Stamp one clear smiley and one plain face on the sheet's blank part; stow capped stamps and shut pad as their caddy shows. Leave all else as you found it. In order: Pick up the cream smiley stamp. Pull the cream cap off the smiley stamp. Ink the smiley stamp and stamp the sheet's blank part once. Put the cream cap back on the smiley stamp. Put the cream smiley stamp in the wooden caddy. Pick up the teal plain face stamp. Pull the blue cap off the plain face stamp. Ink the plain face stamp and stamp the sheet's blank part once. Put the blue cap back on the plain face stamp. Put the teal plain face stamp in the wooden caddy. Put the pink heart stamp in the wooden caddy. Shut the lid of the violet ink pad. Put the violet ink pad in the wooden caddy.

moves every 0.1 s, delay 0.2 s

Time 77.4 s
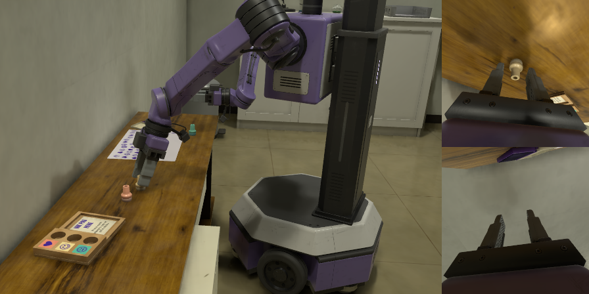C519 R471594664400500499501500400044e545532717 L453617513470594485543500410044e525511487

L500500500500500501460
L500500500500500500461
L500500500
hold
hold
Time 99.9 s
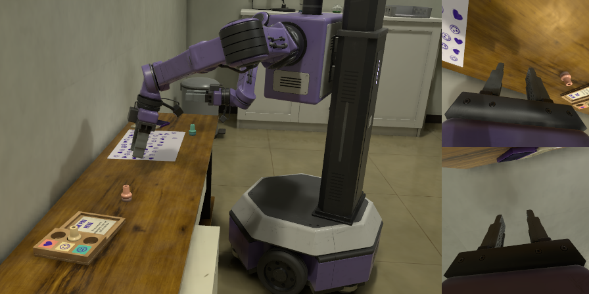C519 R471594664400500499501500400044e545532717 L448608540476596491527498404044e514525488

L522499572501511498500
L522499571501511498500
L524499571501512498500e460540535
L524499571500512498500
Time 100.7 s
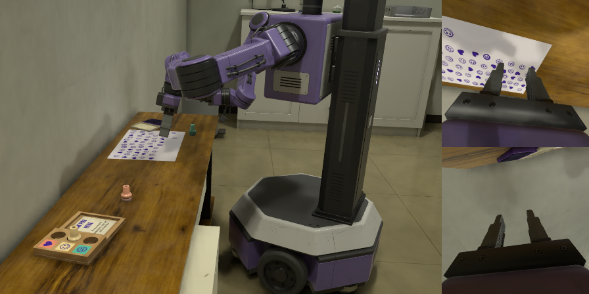C519 R471594664400500499501500400044e545532717 L462607586479598498502498400044e489547505

L528499570501512498500e474524564
L528499569501512498500e478519567
L527500568501511499500e483516567
L525505559501510499500e490515559
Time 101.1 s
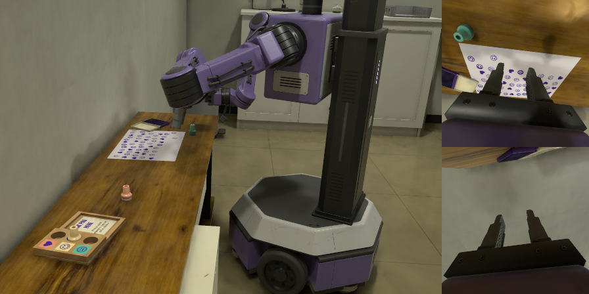C519 R471594664400500499501500400044e545532717 L470607608481598501489499401044e479557524

L521509548501509499500e496514547
L513509531e500511529
L507506516
hold
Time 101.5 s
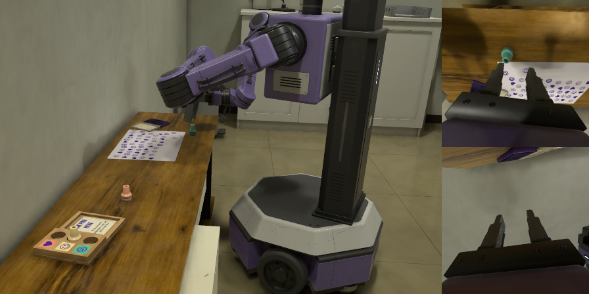C519 R471594664400500499501500400044e545532717 L478608628482598503478499402044e475562544

hold
hold
hold
hold
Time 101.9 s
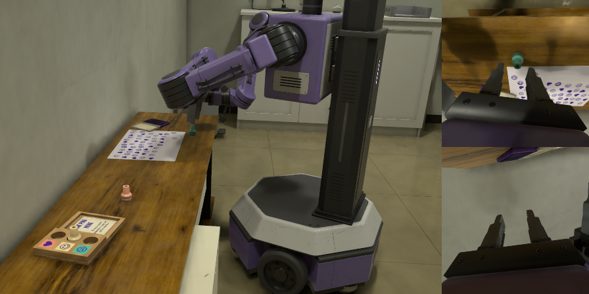C519 R471594664400500499501500400044e545531717 L480610632483598504475500403044e475563548

hold
L500500499
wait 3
L500511499
L500521499
L500525499
L500520500e506511498
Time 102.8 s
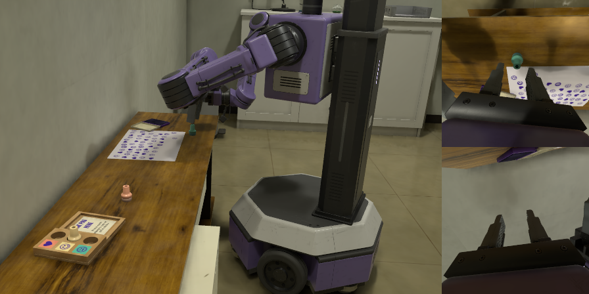C519 R471594664400500499501500400044e545531717 L480610632483598505475500403044e475563547

L500512500
L500506500
hold
L500501500
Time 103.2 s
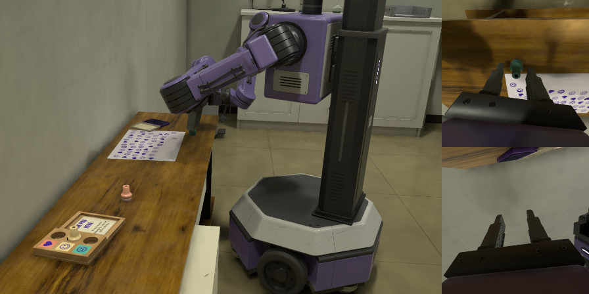C519 R471594664400500499501500400044e545531717 L480617632483598504475500403044e477567546

hold
L500500500500500500460
L500500500500500500460
L500500500500500500461
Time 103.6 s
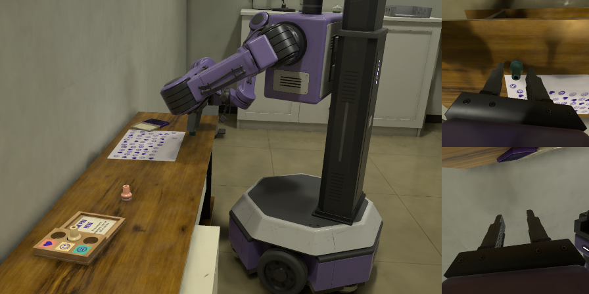C519 R471594664400500499501500400044e545531717 L480618632483598504475500403044e477567546

hold
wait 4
L500483500500501500500
L500466502e491484505
L499448509500502500500e487475513
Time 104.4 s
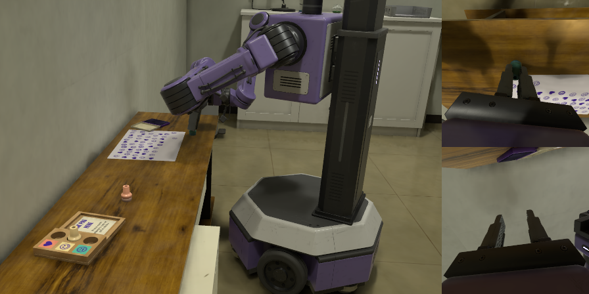C519 R471594664400500499501500400044e545531717 L480618632483598504475500403015e477567546

L498439517500503500500e485470523
L496438529e485466534
L495440539500504500500e488465544
L495444547500504500500e492465550
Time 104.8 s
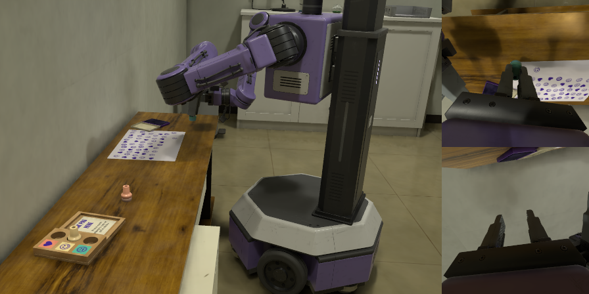C519 R471594664400500499501500400044e545532717 L479602635483598505473500404015e474561549

L495449551500504500500e497467552
L495460551500503500500e503475553
L494473549500503500500
L495491542
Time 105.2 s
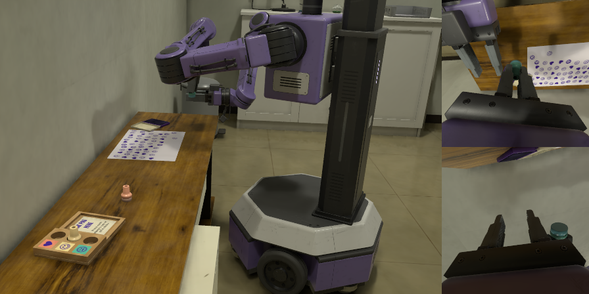C519 R471594664400500499501500400044e545532717 L477584649483598505469500405015e470550564

L496507534501502500500
L497518521
L498523511e507520507
L499519504e504516501
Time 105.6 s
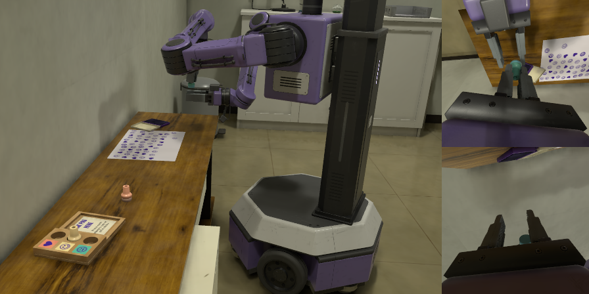C519 R471594664400500499501500400044e545532717 L476581663484599505467500406015e473545578

hold
L500505500
hold
hold
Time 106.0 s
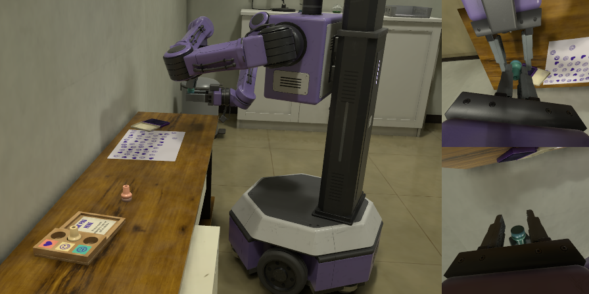C519 R471594664400500499501500400044e545532717 L476587664484599506467500406015e474550580

R500500500500500500460
R500500500500500500460
R500500500500500500460
R500500501500500500490
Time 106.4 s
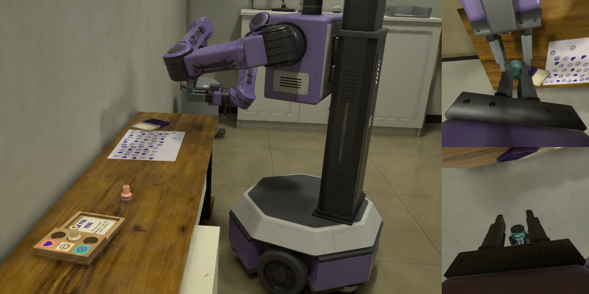C519 R471594664400500499501500400026e545532717 L476587664484599506467500406015e474550580

R500500501500500500490
R500500501500500500490
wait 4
L500489499
L498479499499501500500
L491473498499504500500e497485501
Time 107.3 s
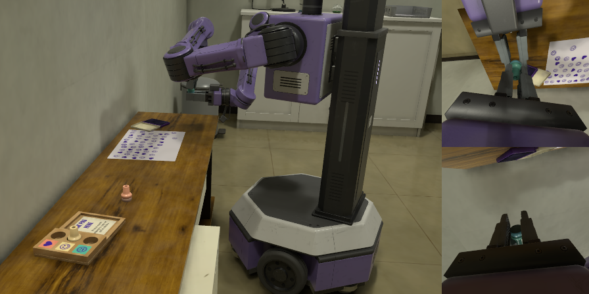C519 R471594664400500499501500400023e545532717 L476587665484598507467501406015e474551580

L481476498500507500500e497490498
L471490497500509500500e499503495
L463505496500511500500e501514494
L459525495500514501500
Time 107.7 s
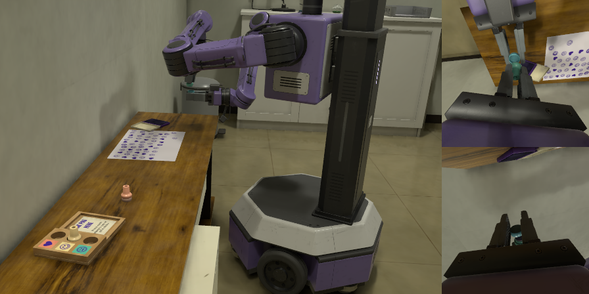C519 R471594664400500499501500400023e545532717 L473580664484599506464500407015e474547580

L457540495500516501500
L457552496500518501500e508535490
L458557496500519501500e510534492
L459559496500519501500e510530494
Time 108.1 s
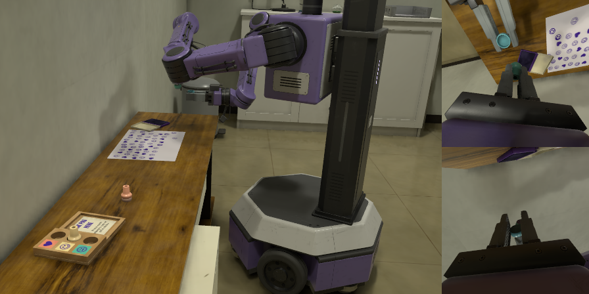C519 R471594664400500499501500400023e545531717 L461585663485599508451500413015e474552577

L462558496501518501500e509524496
L470551496501515501500e508519497
L480542498501512501500e507514499
L489532499e505510500
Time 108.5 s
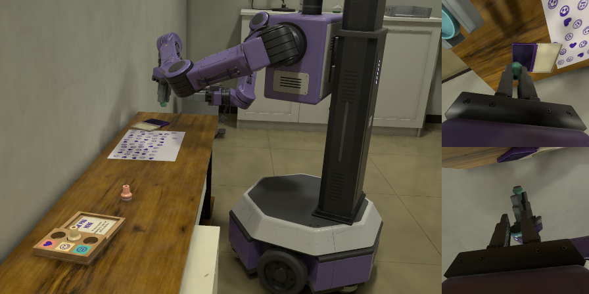C519 R471594664400500499501500400023e545532717 L448603662488599511434500425015e477562576

L496524500500504500500e504507501
L499514500e503505500
L500507500
hold
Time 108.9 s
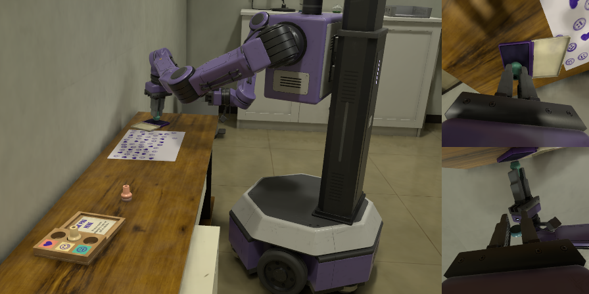C519 R471594664400500499501500400023e545532717 L443615661488598513427500432015e479566575

hold
hold
L502494496
L504486490500499500500
L511483474500497500500e493502470
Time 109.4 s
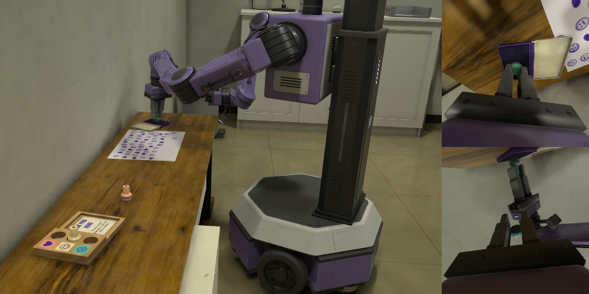C519 R471594664400500499501500400023e545532717 L443616661488598513426500432015e479566576

L519485458500495500500e494507453
L525493443499494500500e496510439
L529498435499493500500e499508431
L531501431499493499500e503504428
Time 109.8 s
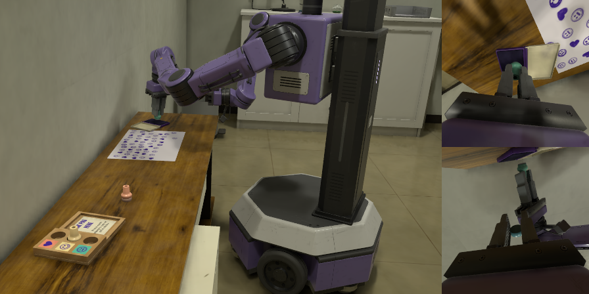C519 R471594664400500499501500400023e545531717 L446612655488598513428500431015e477567568

L532503430499492499500e508500428
L532503429499492499500e512495428
L531505431499493499500e516491431
L527509441499494499500e517491441
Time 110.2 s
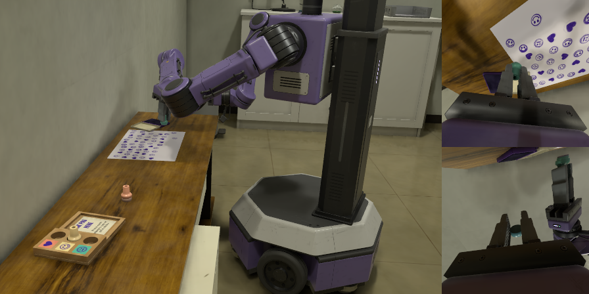C519 R471594664400500499501500400023e545531717 L455611634486598512433500425015e478569546

L521513454499495499500
L513512472
R500500500
hold
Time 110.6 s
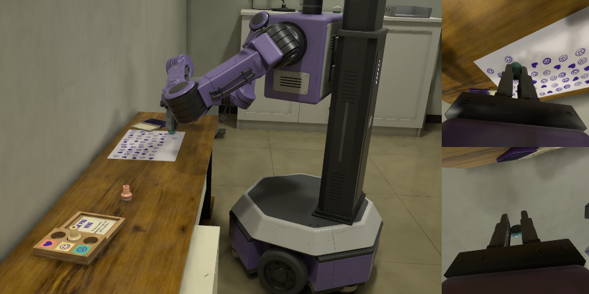C519 R471594664400500499501500400023e545531717 L463614615486598511439500421015e483566526

hold
hold
L500504500
L500508500
L500511500
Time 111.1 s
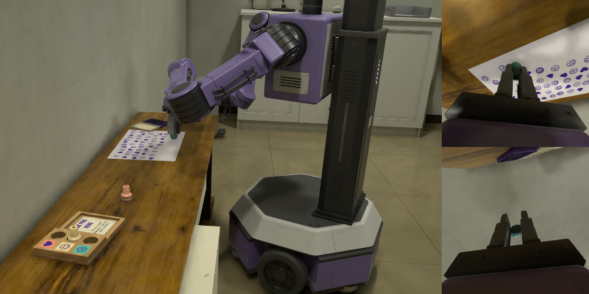C519 R471594664400500499501500400023e545531717 L465616611486599510440500420015e484566523

L500511500
hold
hold
hold
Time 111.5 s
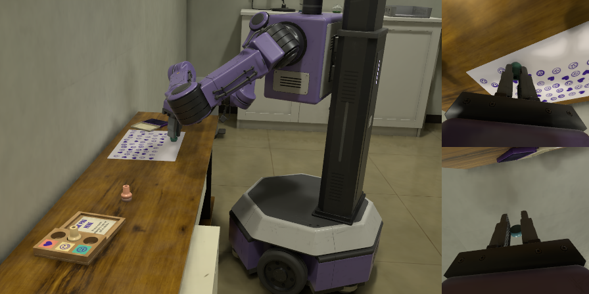C519 R471594664400500499501500400023e545531717 L465618611486599510440500420015e485567523

hold
L501493502500499500500
L502482507500498500500e495499508
L504468521500496500500e487498522
L507459535500494500500e481497537
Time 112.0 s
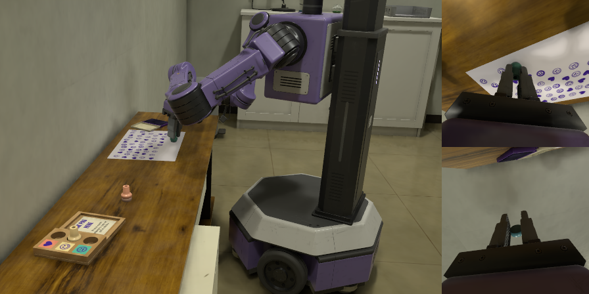C519 R471594664400500499501500400023e545532717 L465618611486598510440500420015e485566523

L509455546500492500500e476493551
L511455552500492500500e475488558
L511455554500491500500e477482561
L512455555500492500500e480477563
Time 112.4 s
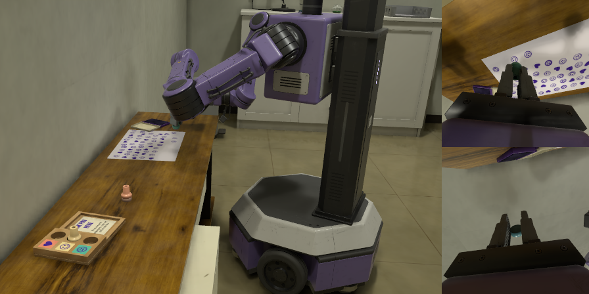C519 R471594664400500499501500400023e545531717 L467607620485598510445500416015e480565532

L512455555501492500500e484471563
L512456555501492500500e488468562
L512458556501491500500e493466561
L512462555500492500500e499467561
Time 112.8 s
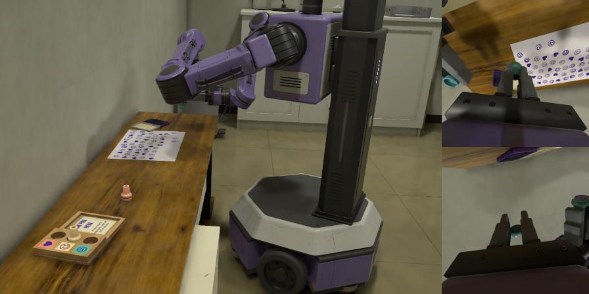C519 R471594664400500499501500400023e545531717 L470593637485599508453500412015e473559552

L511474553500492500500e505475556
L510489549501493500500e510487550
L507506536e511501535
L505517522501497500500e509510520
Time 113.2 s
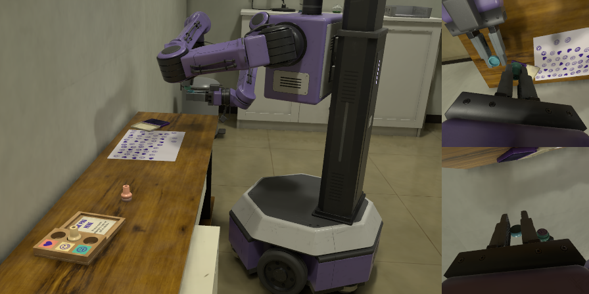C519 R471594664400500499501500400023e545532717 L474581655484599506462500408015e471548571

L502517510
hold
hold
hold
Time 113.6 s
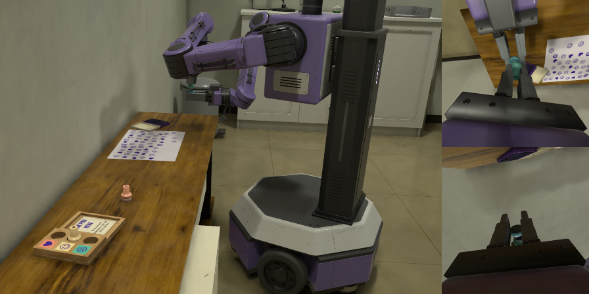C519 R471594664400500499501500400023e545532717 L476584664484599506466500406015e474549580

hold
L500501500
L500503500
L500506500
L500510500
